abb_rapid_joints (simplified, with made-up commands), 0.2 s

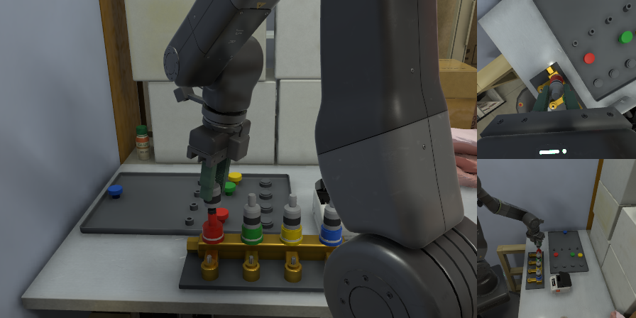R joints -19 21 109 6 40 -24, 446 80 896, 15 12 -98, 63 -78 0, 28. Torso joints 390. Base. Camera -186 249 1228, 87 -30 -39, -33 -94 -1
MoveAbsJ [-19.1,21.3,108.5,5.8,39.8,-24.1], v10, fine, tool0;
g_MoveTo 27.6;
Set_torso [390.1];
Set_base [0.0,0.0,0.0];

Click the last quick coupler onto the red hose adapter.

MoveAbsJ [-19.1,22.1,109.0,6.0,38.6,-24.3], v20, fine, tool0;
g_MoveTo 0.8;
Set_base [-0.1,0.0,0.0];
